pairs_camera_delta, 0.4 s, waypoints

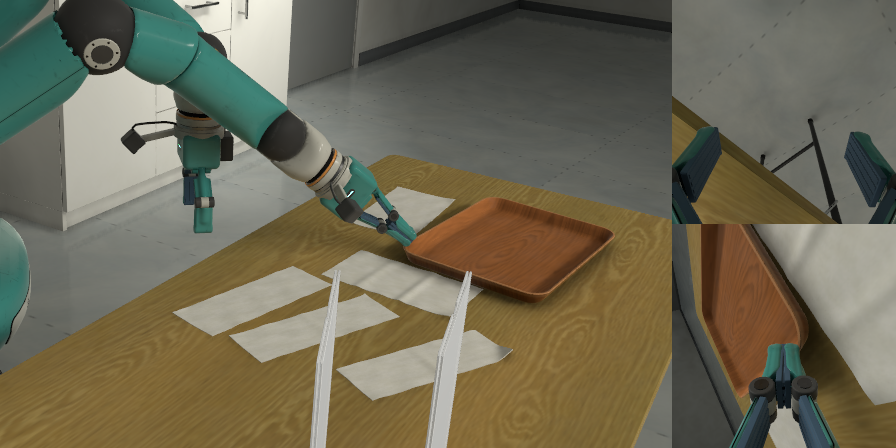R 96 13 1320, 74 57 35, -66 72 21, 0. L -201 -9 1347, -8 92 38, -28 -39 88, 96. Camera 1280, 7 -92 -38

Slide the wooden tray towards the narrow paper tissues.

R: position x=-6 y=-9 z=-2 rotation rx=+0.1 ry=-0.2 rz=+0.3 | L: position x=+0 y=+0 z=+0
